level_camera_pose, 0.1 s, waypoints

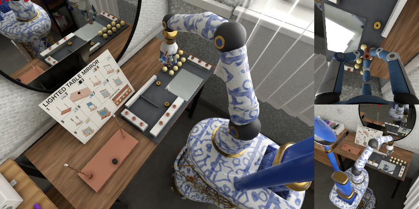R 67 738 717, 2 100 0, -68 1 74, 18, tips 0 -16 146, 15 8 146, -15 9 146. Base. Camera 905, 0 86 51, 100 0 0
R517684429502600500432501574018t500500500i500500500m500500500 B500500500

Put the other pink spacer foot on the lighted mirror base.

R484667401502600500442501582003t500508496i489495495m511492494 B500499500
